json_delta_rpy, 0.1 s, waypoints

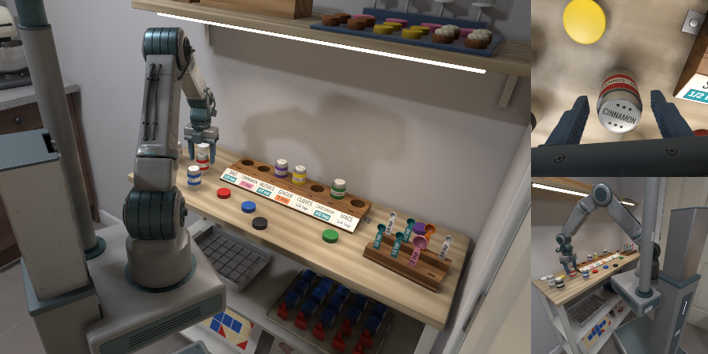R 369 431 902, 1 0 -100, 67 -74 1, 66. Base. Camera -134 -684 1544, 50 71 -50, 84 -55 6

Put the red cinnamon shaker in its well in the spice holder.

{"arm": {"position": {"x": 0.3, "y": 0.6, "z": -4.2}, "rotation": {"roll": 0.1, "pitch": -0.1, "yaw": -0.1}}, "base": {"forward": 0.5, "left": 0.0, "turn_left": 0.1}}
